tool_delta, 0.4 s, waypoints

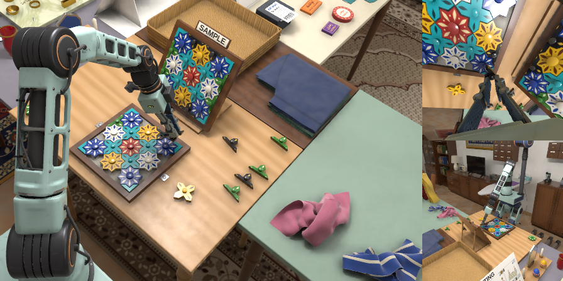R -15 1052 823, 36 93 -6, 17 0 99, 13. Base. Camera 1142, 8 80 60, 100 -9 0

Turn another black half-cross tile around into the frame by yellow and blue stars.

R561533482522500555495 B500500500
